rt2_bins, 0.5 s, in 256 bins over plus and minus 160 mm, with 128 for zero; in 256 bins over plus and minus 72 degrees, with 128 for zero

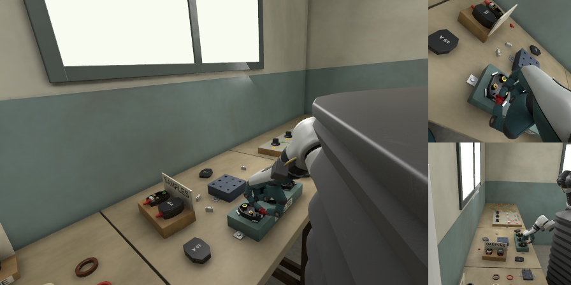R 201 -302 52, 0 0 -100, 86 -51 0, 8, tips 17 30 107, 18 61 109, 6 45 62, -10 43 56, -22 41 51. Base. Camera 186 134 375, 26 -92 -30, -97 -24 -9

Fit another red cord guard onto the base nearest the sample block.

0 128 128 124 128 128 128 255 128 128 128 128 128 128 128 128 128 128 128 128 128 128 128 128 128 128
